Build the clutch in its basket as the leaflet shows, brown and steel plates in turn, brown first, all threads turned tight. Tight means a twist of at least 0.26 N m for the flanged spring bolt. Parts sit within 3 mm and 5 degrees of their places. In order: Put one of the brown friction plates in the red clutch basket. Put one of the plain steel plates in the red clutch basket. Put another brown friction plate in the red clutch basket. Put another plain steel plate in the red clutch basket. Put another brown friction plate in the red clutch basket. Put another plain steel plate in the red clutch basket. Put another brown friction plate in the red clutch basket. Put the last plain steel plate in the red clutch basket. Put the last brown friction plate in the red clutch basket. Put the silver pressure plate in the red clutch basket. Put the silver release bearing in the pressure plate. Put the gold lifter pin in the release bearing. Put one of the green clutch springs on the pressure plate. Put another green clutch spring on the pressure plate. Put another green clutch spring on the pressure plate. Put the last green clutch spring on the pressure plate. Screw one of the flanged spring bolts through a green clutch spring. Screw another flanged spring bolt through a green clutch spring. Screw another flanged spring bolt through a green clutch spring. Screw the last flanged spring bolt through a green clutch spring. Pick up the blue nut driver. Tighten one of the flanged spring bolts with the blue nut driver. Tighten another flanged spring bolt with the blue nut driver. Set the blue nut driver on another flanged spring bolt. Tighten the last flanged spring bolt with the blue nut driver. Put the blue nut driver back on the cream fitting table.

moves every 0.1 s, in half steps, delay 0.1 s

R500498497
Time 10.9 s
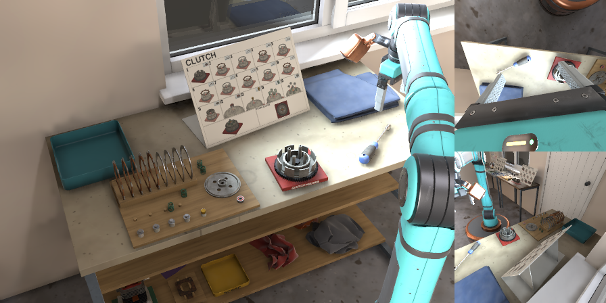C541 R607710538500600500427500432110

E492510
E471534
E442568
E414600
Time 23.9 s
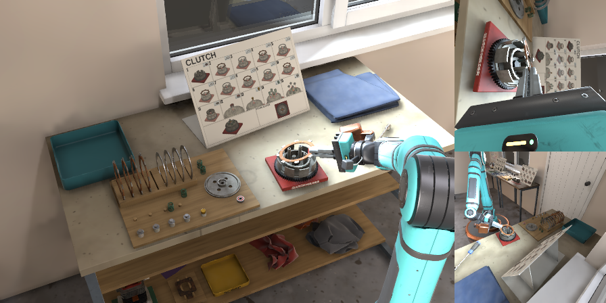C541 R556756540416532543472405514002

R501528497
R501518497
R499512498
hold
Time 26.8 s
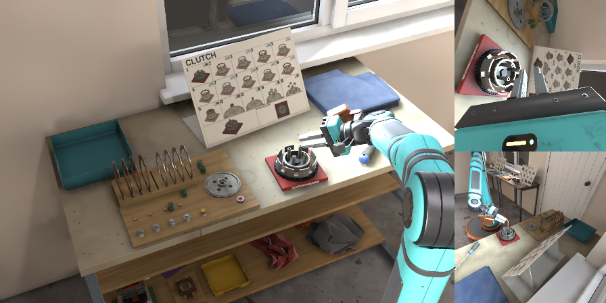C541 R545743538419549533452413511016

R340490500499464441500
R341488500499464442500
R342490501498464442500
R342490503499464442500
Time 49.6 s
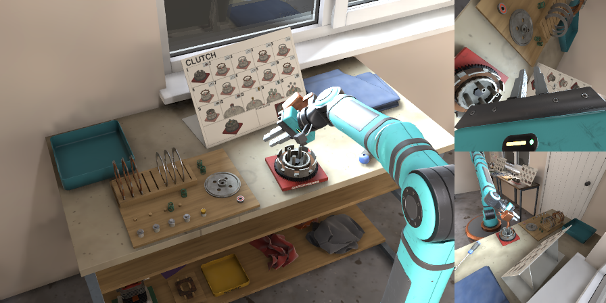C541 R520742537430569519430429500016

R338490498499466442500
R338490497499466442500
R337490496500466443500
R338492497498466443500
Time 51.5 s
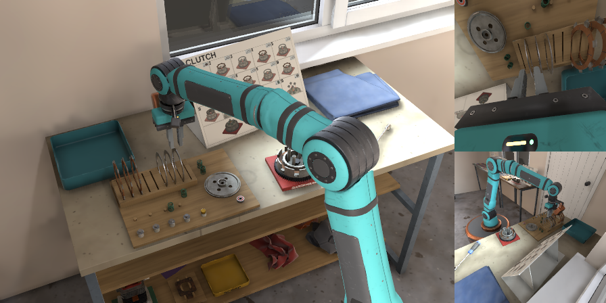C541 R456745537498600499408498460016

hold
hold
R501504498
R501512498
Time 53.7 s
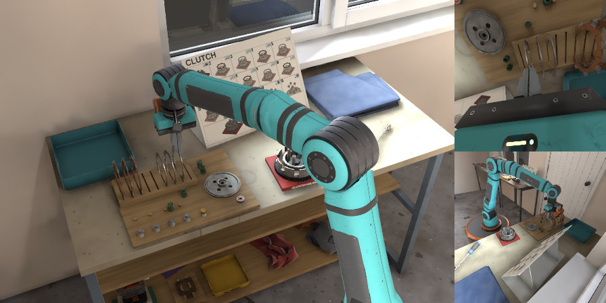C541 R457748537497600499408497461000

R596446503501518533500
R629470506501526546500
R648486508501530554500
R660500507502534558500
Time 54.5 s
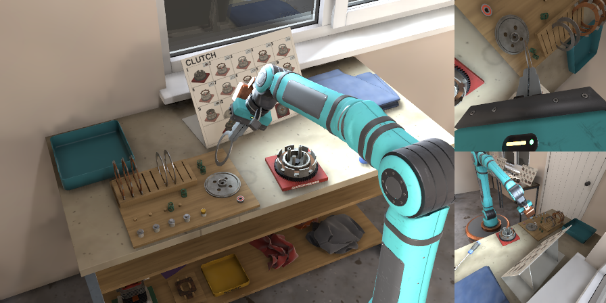C541 R501741539446583510416446489000

R661514502504536559500
R658516501502536560500
R658516499503536562500
R656518499504536562500
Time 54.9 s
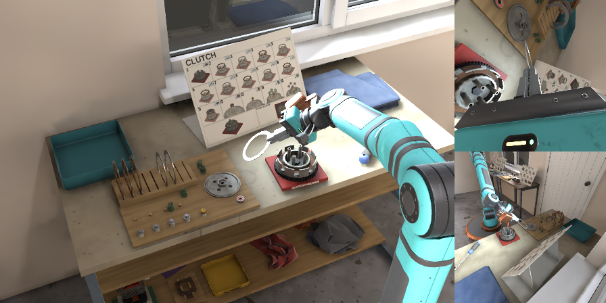C541 R531744539421556527443418505000

R651522501503536560500
R625526499504530550500
R592528499503522538500
R552522500501512523500
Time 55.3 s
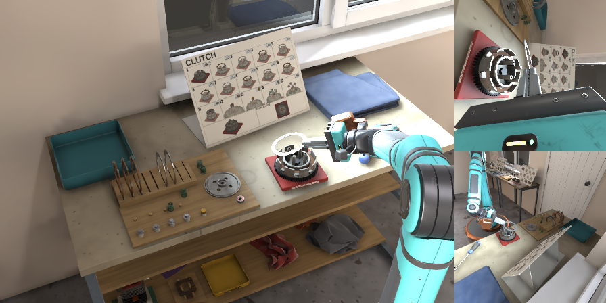C541 R554748540415530543472404511000

R523512499
hold
hold
hold
hold
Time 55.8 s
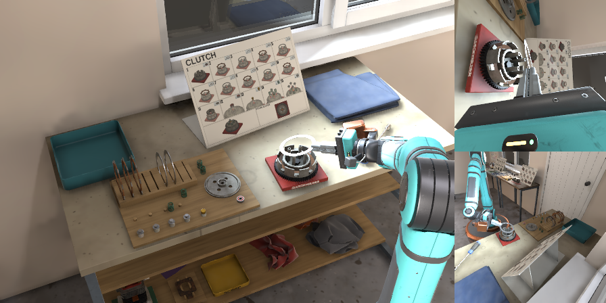C541 R557750540414526545477403512000

hold
R498496496
R495496496
hold
R498498496
hold
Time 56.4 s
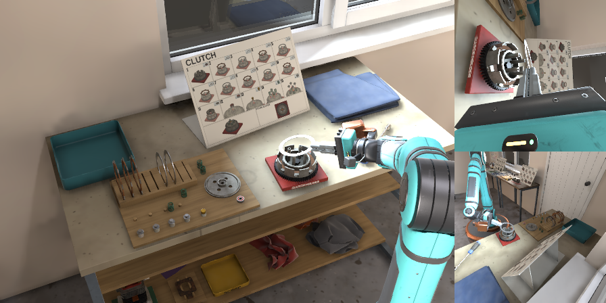C541 R556750539414526545477403512000

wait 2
R501504497
R501514497
R501528497
R501538497
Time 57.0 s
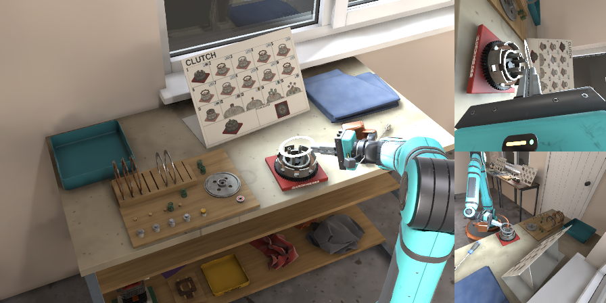C541 R556752539414526545477403512000

R501540497
R501536497
R499528498
R499524498
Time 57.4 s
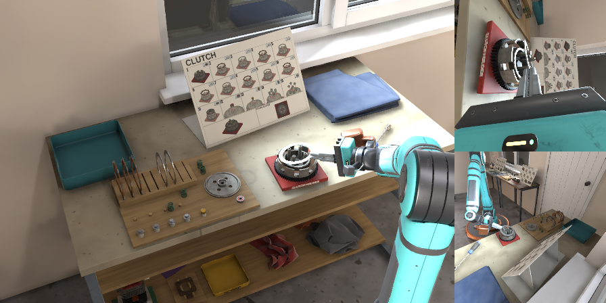C541 R556759539414526545477403512000

R497518499
R499512498
R499506498
hold
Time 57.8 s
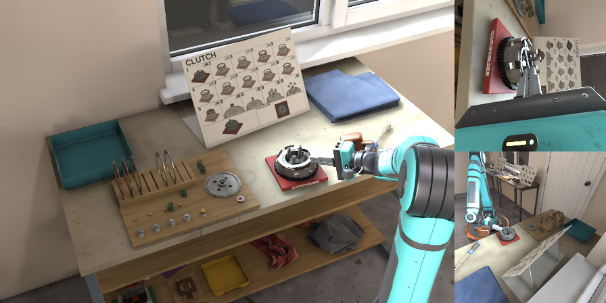C541 R556762540414526545477403512000

hold
hold
R499496498500500500510
R499496498500500500509
hold
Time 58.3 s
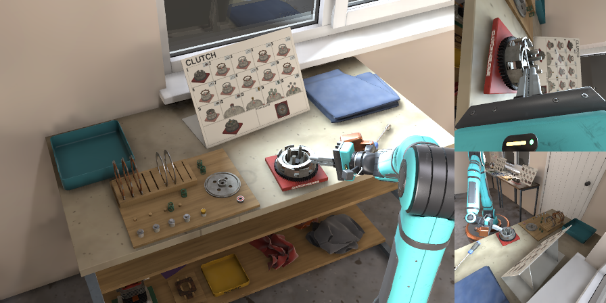C541 R556762540414526545477403512008

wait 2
R501498497
R503496496
R510494493
R516488487
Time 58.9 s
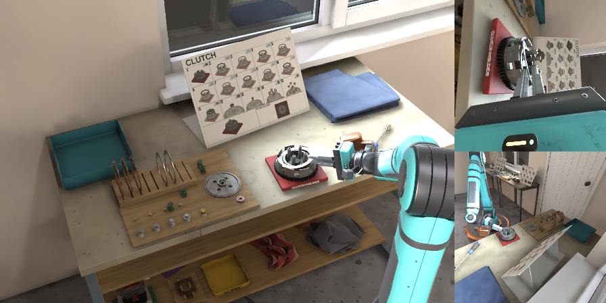C541 R556762540414526545477403512009

R521474484
R521456484
R513432486
R496416488500498496507
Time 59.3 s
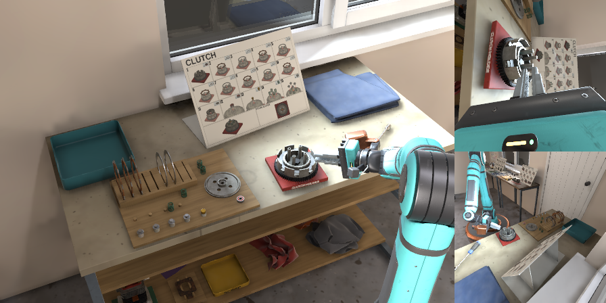C541 R560757538414526545477403512009

R458416488499492485500
R418434486501486475500
R378456484499480465500
R354474483499476460500
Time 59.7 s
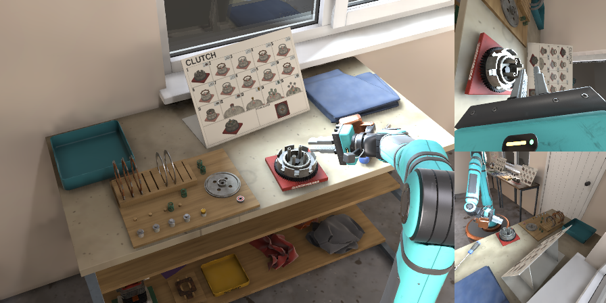C541 R552745536415534540468406511016

R342484483499474454500
R339488481499474453500
R336488480500474453500
R334488480498472454500
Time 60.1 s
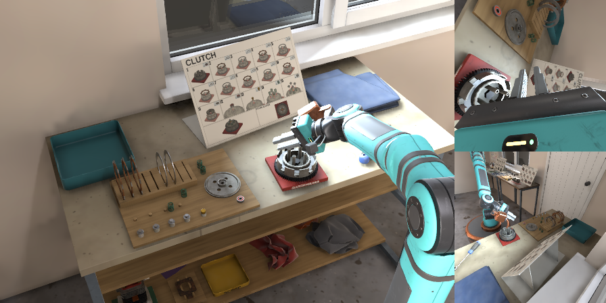C541 R522743533423558526441420505016

R332488481498472454500
R331490482498472454500
R330490481498472454500
R331490481500472454500
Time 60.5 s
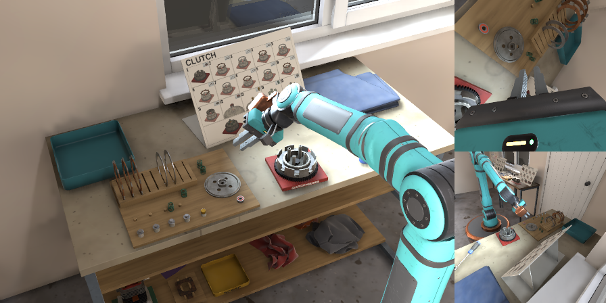C541 R498741531436575515423436496016

R331490481499472454500
R333490482499472454500
R333490482499474453500
R335490482498474453500
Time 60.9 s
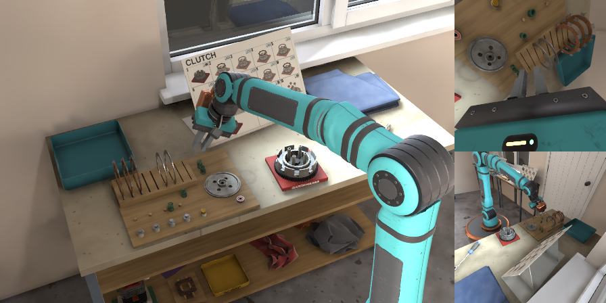C541 R470740528458590506410459482016

R334490481497474454500
R337490483497474454500
R353498484497476460500
R375510485499480464500
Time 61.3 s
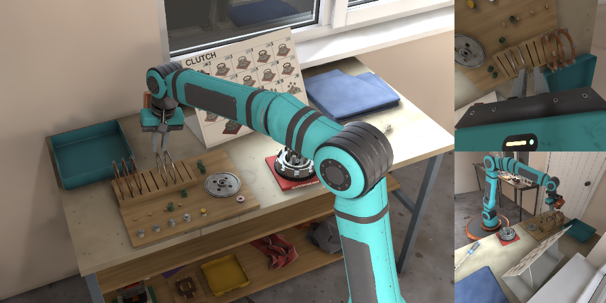C541 R439738525486599500406487467016

R411520488500486477500
R447524493499490485500
R477518497
R494508500
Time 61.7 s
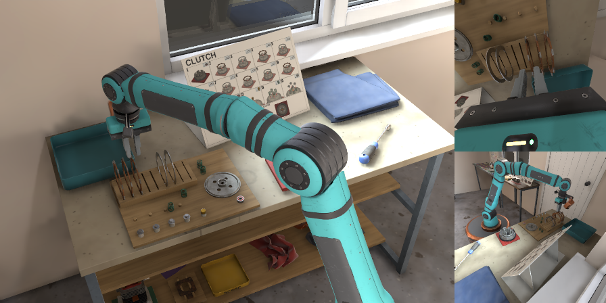C541 R427742523498600500408498461016

hold
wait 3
R504498502
R506498502
hold
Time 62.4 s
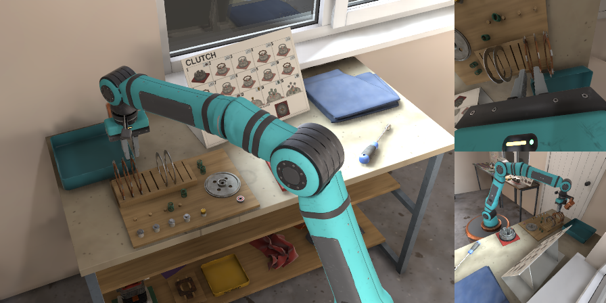C541 R426743524498600499408498460016

hold
hold
R503498499
R503504499
R503514499
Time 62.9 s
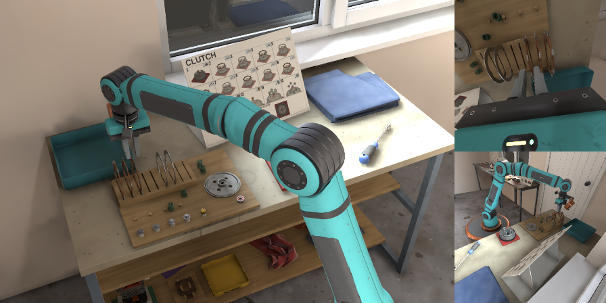C541 R427743524498600499408498460016

R503526499
R500534500
R500532500
R501526498
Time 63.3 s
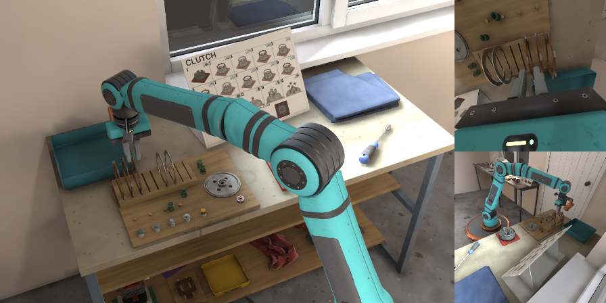C541 R427747524498600499408498460016

hold
R503504499
hold
hold
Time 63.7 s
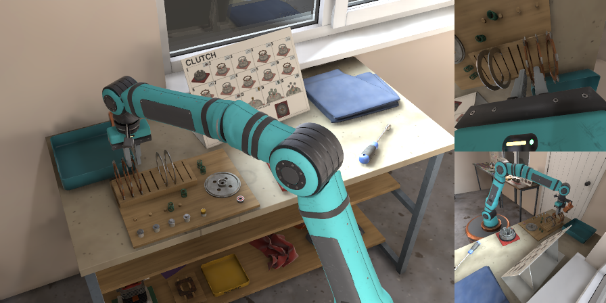C541 R427750524498600499408498460016

R502498501499500502484
hold
hold
hold
R503492499
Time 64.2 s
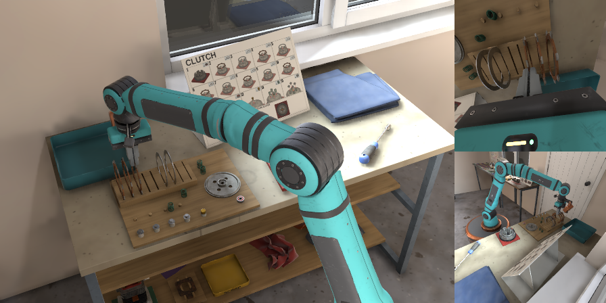C541 R427750524498600499408497460002

R503482499
R503458499
R503428499
R504394500
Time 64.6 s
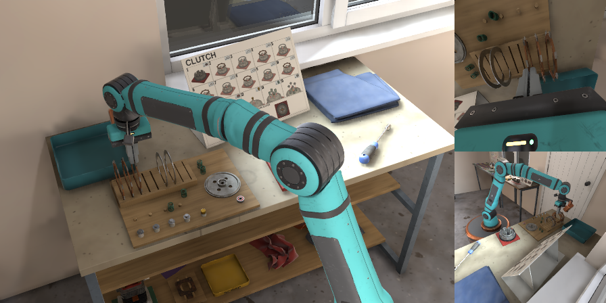C541 R427745524498600499408497460002

R506366501
R521360502500504504500
R543376506500506511500
R579414510500512520500
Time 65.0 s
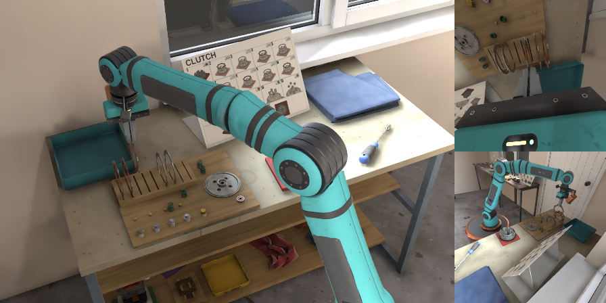C541 R428726524496600499408496461002

R613454514500516530500
R639488519502522539500
R654506521503526544500
R660516520504526546500
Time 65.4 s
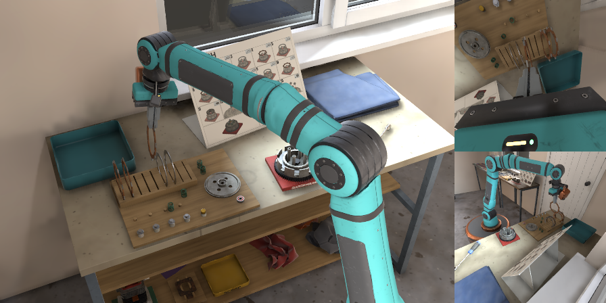C541 R446719527479598500407480470002

R661520519503526545500
R661522518503526544500
R660524517502526546500
R662524518503528546500
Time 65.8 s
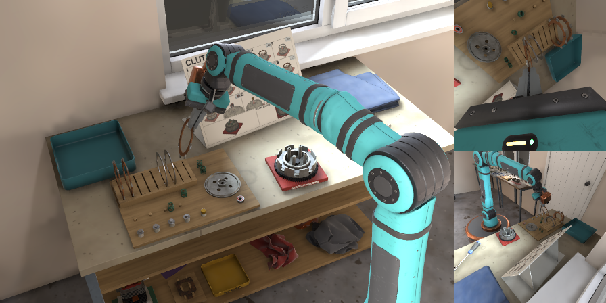C541 R473722530454589506412455484002

R661526517503528545500
R661526516504528545500
R661528516503528547500
R661530517503528548500
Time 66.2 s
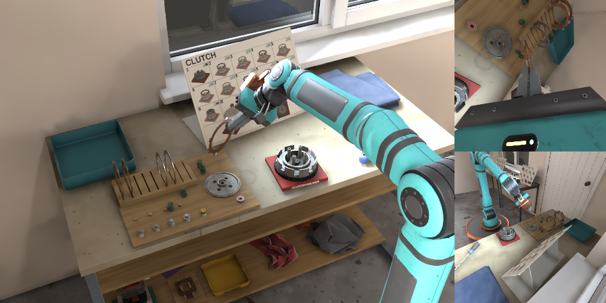C541 R500727533433573516426433496002

R662532516502528548500
R662532516502528548500
R661534515502528548500
R658536515502528548500
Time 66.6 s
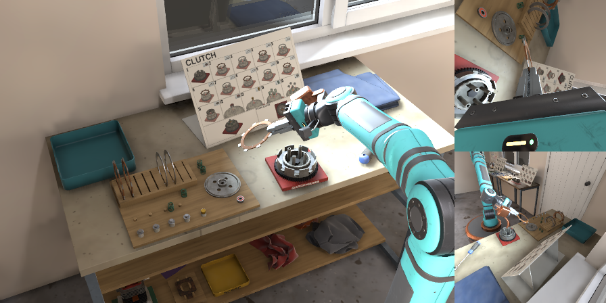C541 R528733536419551529448415506002

R650540516502526546500
R625550512502522540500
R591564509501516529500
R554568504500510519500
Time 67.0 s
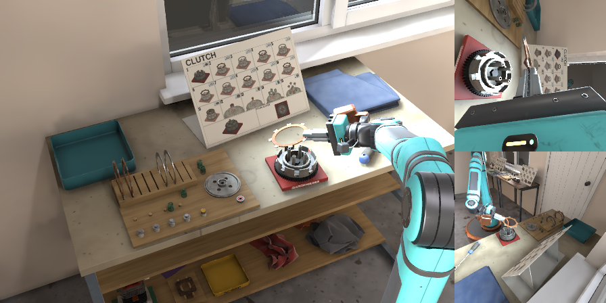C541 R552740539414529542473404511002

R525560502
R508540498
R501520497
hold
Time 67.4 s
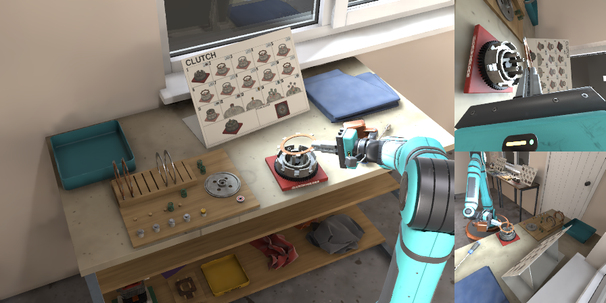C541 R557750540414524545479403511002

hold
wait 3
R498496496
R497496495
hold
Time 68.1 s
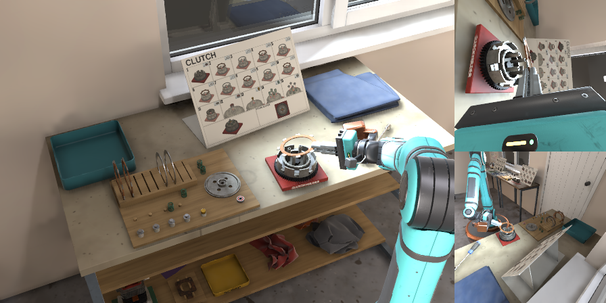C541 R557751540414524545479403511002

hold
hold
R499504498
R499514498
R499526498501500502500
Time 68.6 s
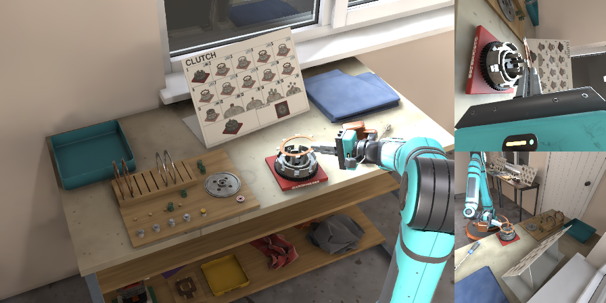C541 R556751539414524545479403511002

R499536498
R501538497
R501536497503500501500
R501528497
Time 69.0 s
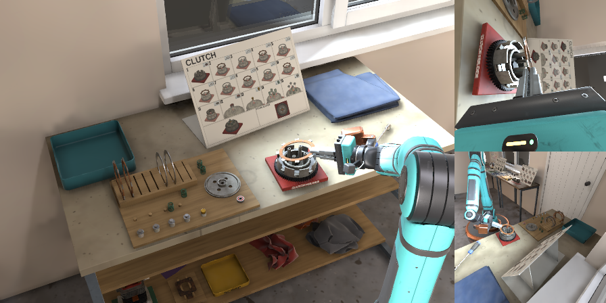C541 R556756539414523545480403511002

R499524498
R499518498
R499512498
hold
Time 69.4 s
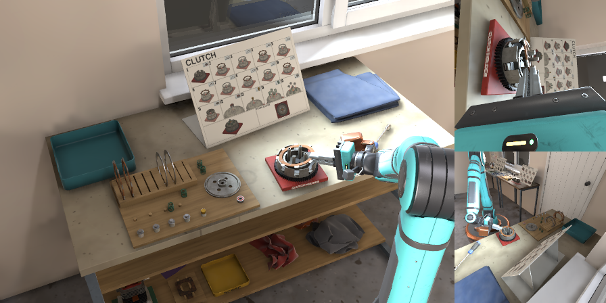C541 R556761539414523545480403510002

R501500497
hold
hold
R499498498500500500510
R499496498500500500507
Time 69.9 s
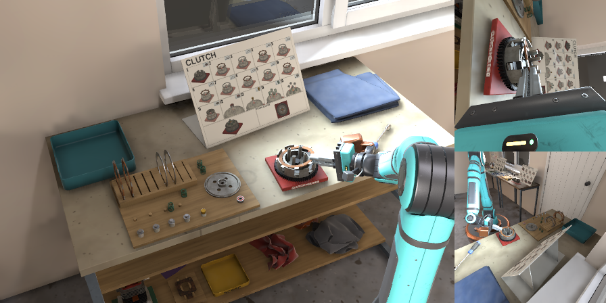C541 R556762539414523545480403510002

hold
hold
R501498497
R503496496
R506494495
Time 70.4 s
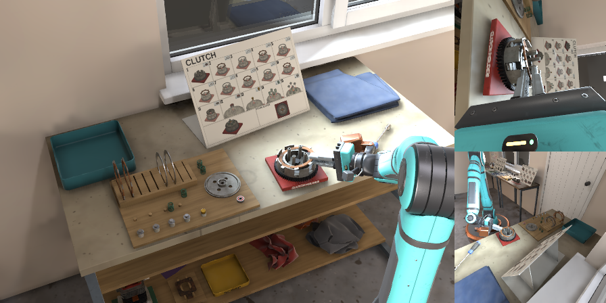C541 R556762539414523545480403510008

R513492491
R519482488
R521464485
R517442485499498498500
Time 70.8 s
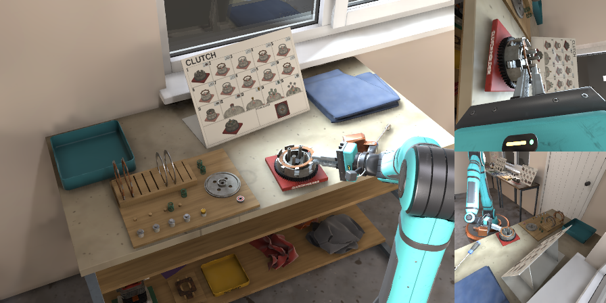C541 R559760538414523545480403510008

R504420487500496496500
R475416490500492487508
R434426493499486476500
R394448492498480461500
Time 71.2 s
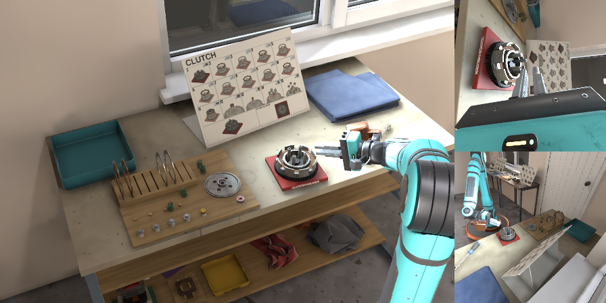C541 R556747537414529542473404510016

R364468494499474451500
R346480494499470446500
R340488494498468443500
R338490494498468444500
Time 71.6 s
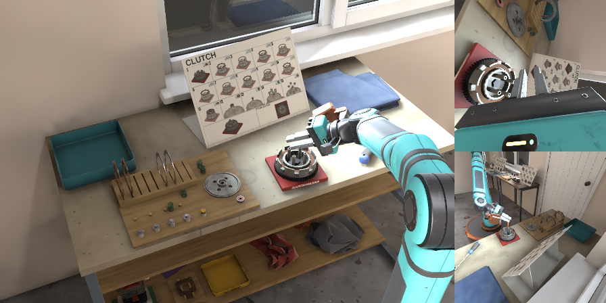C541 R532743536420554527445416504016

R339490493499468444500
R338490493498468444500
R336490494499468444500
R334490495499468444500
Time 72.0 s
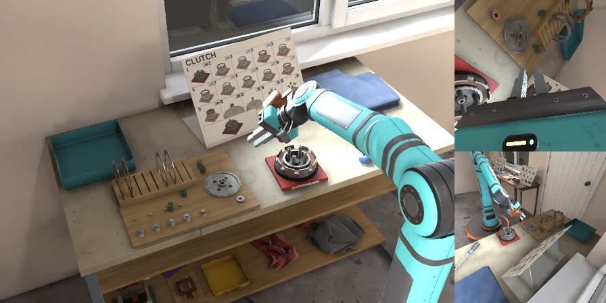C541 R508742535436575515424436494016

R334490495499468444500
R335490494497468443500
R337490494498468443500
R340494495498468444500
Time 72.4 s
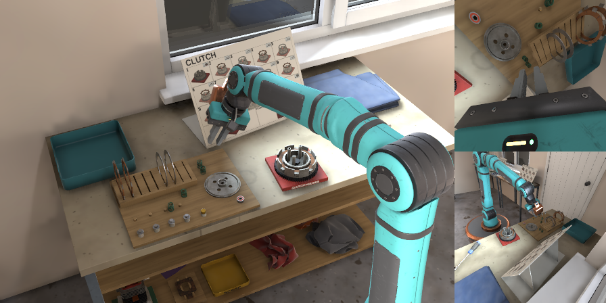C541 R481741535462593504409464479016

R349500495499470448500
R368508494498476456500
R405518495498482468500
R442524495499488480500
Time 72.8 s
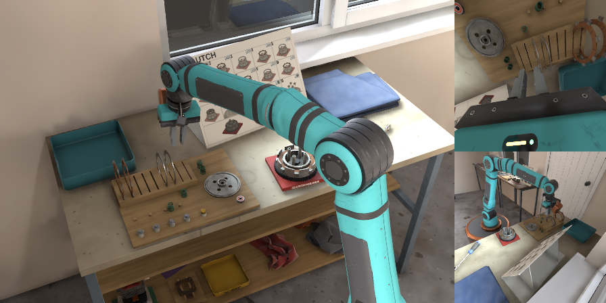C541 R456741534491600500407492464016

R475518498499494491500
hold
hold
hold
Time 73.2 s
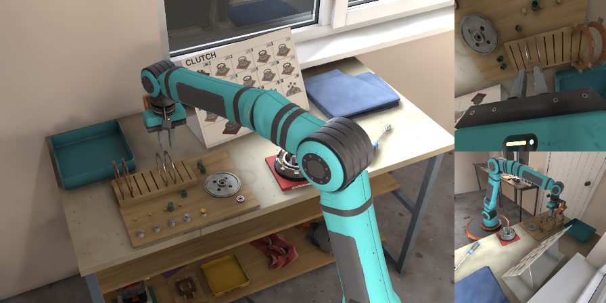C541 R450744534498600499408497460016

hold
hold
R503498499
hold
R503498499
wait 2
R502506501
R502514501
R500526500
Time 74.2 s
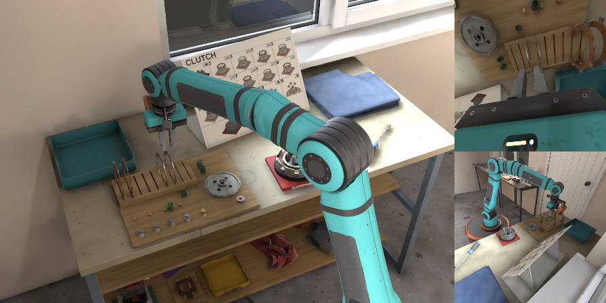C541 R451746534497600499408497460016

R501532498
R501532498501500498500
R501526498
R501514498
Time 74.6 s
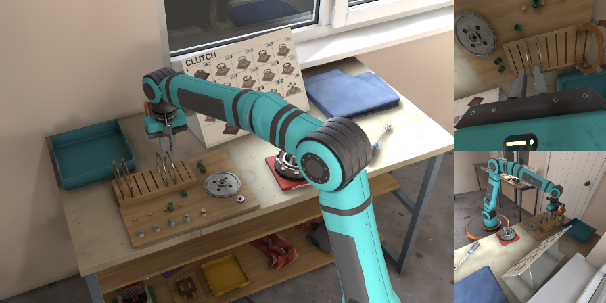C541 R451751534498600499408498460016

hold
hold
hold
R503498499500500500484
hold
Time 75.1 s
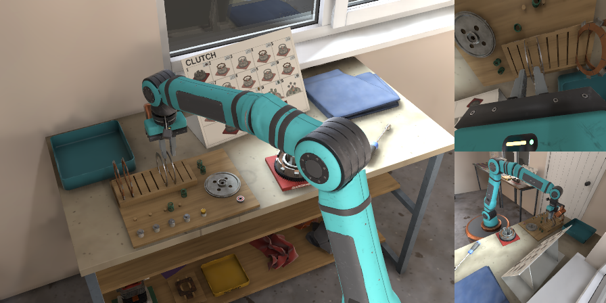C541 R451752534498600499408498460016

hold
hold
R501496498
R501488498
R503476499
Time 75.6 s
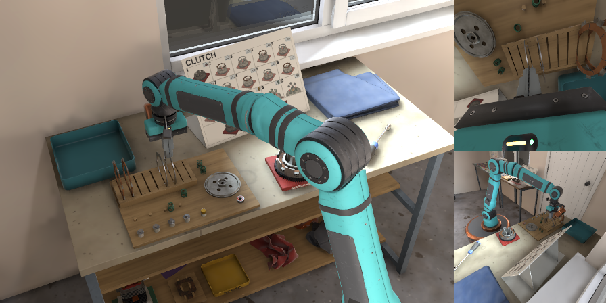C541 R451752534498600499408498460000

R511454500500502504500
R525438502501504509500
R555436504501510518500
R588448507501516529500
